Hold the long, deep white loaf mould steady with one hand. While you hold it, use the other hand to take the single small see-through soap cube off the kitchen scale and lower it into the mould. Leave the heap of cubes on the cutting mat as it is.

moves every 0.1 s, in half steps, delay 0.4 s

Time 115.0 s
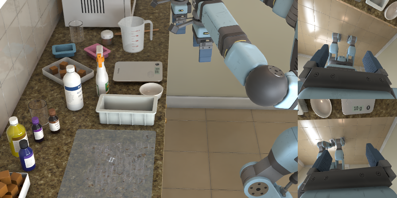C536 R529714679500600500491500600094e595681753 L541689581500600500491500600094e570659487

hold
R494508502500504500500 L494508502501500502500
R486520502500510500489 L485520506500502506500
R476538502500518500500 L470538512501504510500
R464556505500524500489 L457556517499504513500
R454568508500530500500 L448570522500504516500
R449574509500534500489 L442576523501506520487
R448576507500536500500 L440578524500506523500
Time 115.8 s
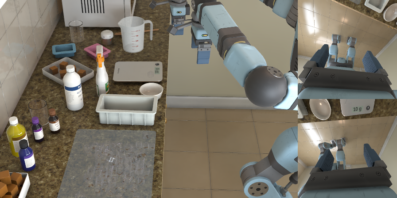C536 R527717680500600500497500600083e595682753 L539692582497600500492500600094e569660487

R450576507500536500489e475514484 L440580524500506523475
R451576509501538502500 L441580526499506521500
R448576507501536502500 L440580524499506521487
R452572506500534500500 L438580525502508522500
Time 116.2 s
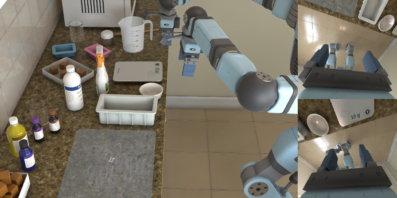C536 R517732681501600500521500598061e590686751 L527707587484599501496499600094e566666491

R458562507500530500500 L438580525502508522488
R468546504501522502500 L441580526500506523500
R478532504501516502500 L441578526500506523500
R488518503 L446570522501506520500
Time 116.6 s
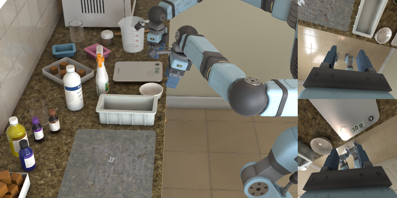C536 R505749683501600500547500588050e584690746 L514725593468595501501499600056e562674497

R496506501500502500500 L453560519500504516500
L465546515502504514500
L474532511501502510500
L485518506
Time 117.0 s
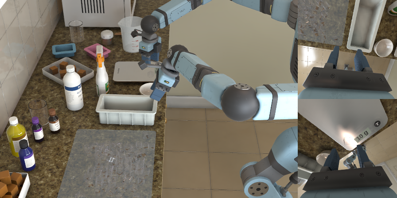C536 R499759684500600500560500580050e579694742 L501743598454589503506500600044e559684504

R500500500 L494506502501500502500
hold
hold
L500502500
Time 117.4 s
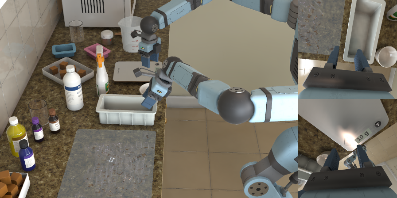C536 R499759684500600500560500580050e579695742 L494752601446584505509500600044e558690509

L496516501
L492530500500502500500
L490544501
L488548501
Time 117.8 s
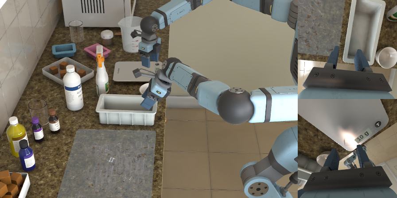C536 R499759684500600500560500580050e579695742 L494752601446584505509500600044e558691510

L490540501
L494530502
L498514501
hold
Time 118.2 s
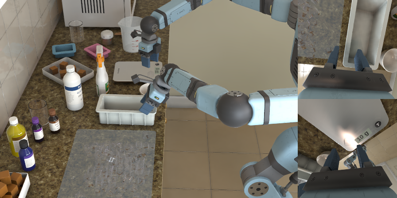C536 R499759684500600500560500580050e579695742 L492760601446584505510500600044e558694511

L499500498
L500500500500500500466
hold
hold
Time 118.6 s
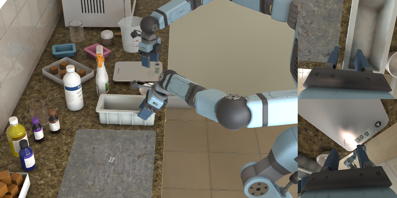C536 R499759684500600500560500580050e579695742 L491765602446584505510500600044e557698513

hold
L500500500500500500494
hold
hold
hold
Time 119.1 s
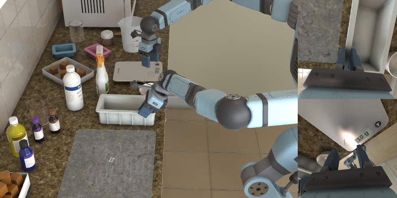C536 R499759684500600500560500580050e579695742 L490765602446584505510500600015e557698513

hold
R500516500500502500500
R500534500498504501500
R501550502e495512495
R502556501500504500500
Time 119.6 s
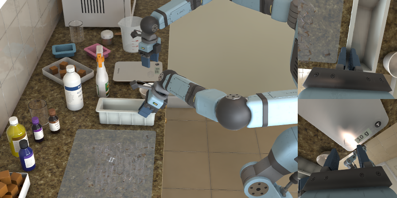C536 R499759684500600500560500580050e579695742 L490765602446584505510500600011e557698513

R502546499
R500532500 L500500500500500500496
R500516500 L500500500500500500509
hold
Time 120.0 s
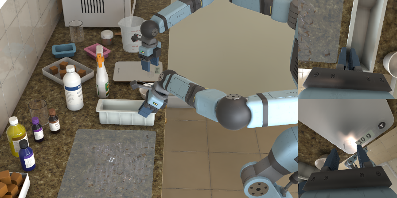C536 R499766684500600500562500579050e578697741 L491765602446584505510500600010e557698513

hold
R500500500500500500468
hold
hold
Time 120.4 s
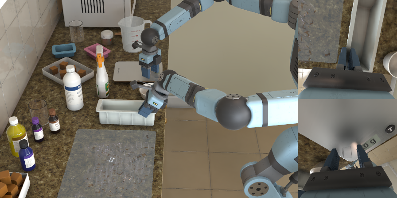C536 R499773684500600500563500578050e577699741 L490765602446584505510500600010e557698513

hold
hold
hold
R500500500500500500495
hold
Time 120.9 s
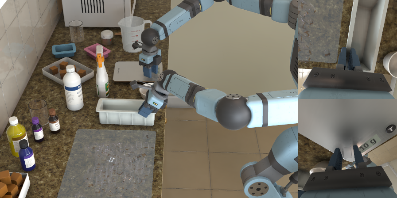C536 R499773684500600500563500578022e577699741 L490765602446584505510500600011e557698513

hold
R500474500
R500450500
R500442500
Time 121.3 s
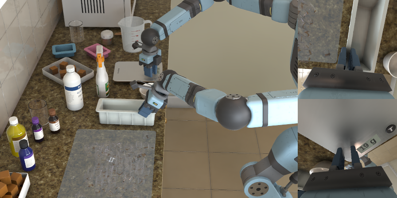C536 R499773684500600500563500578021e577699741 L490765602446584505510500600011e557698513

R500448500
R500468500
hold
R500500500
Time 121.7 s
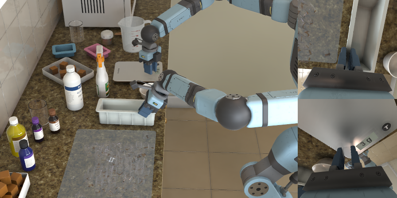C536 R499768684500600500563500578021e578697741 L490765602446584505510500600011e557698513

hold
R498500499
R492496486500506500500
R487490468500512500500
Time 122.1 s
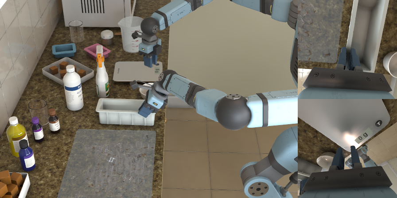C536 R499761684500600500563500578021e579695742 L491765602446584505510500600011e557698513

R477482444501522502500
R470476425501530502500e454486450 Le500502500
R465474412500534500500
R461474407500536500500
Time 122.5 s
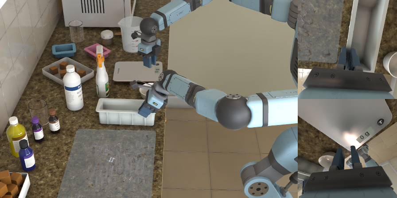C536 R498760682500600500565500576021e578695741 L491765602446584505509500600011e557698513

R461476405500538500500
R461480405500538500500
R460482403501538502500
R460486403501538502500
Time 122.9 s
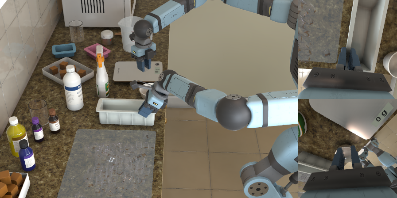C536 R491755665500600500581500559021e568693731 L491765602446584505509500600011e557698513

R460492403498538501500e460496409
R462498404498536501500e462498404
R463510408501536502500 Le500496500
R465522414501534502500
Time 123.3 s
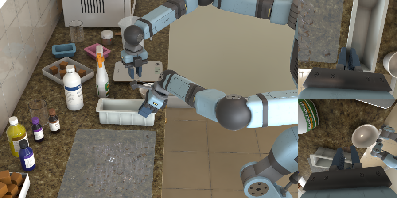C536 R481750641500600500596500529021e554692708 L491765602446584505509500600011e557698513

R469538430500530500500
R478554446500524500500
R486568469501512502500
R493576487
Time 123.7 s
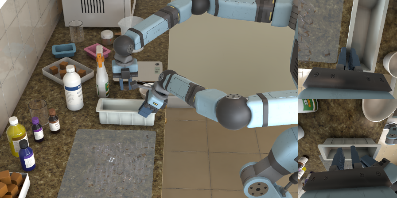C536 R474751623500600500600500505021e548692692 L491765602446584505510500600011e557698513

R497570497
R500558500
R501542502
R500528500
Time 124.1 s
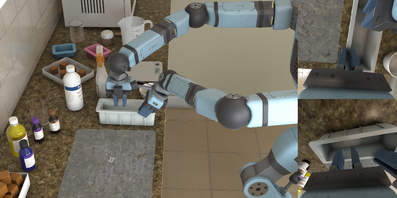C536 R469764613500600501600500491021e545699676 L491765602446584505510500600011e557698513

R500516500
hold
hold
R500500500500502500515
